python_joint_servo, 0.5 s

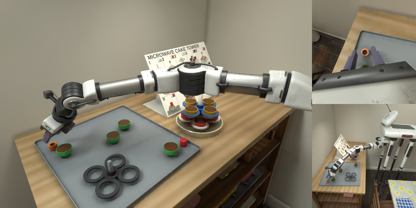R joints -18 90 -94 47 -114 56 43, 880 527 68, 56 32 -77, 51 -86 1, 42. Torso joints 633. Base. Camera 179 615 482, 69 -56 -46, -65 -76 -4
arm.servo_j([-0.318, 1.565, -1.642, 0.813, -1.988, 0.970, 0.753])
arm.gripper.move(0.042)
torso.move(0.633)
base.move(0.000, 0.000, 0.000)

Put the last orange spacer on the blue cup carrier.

arm.servo_j([-0.359, 1.517, -1.653, 0.728, -1.996, 0.916, 0.727])
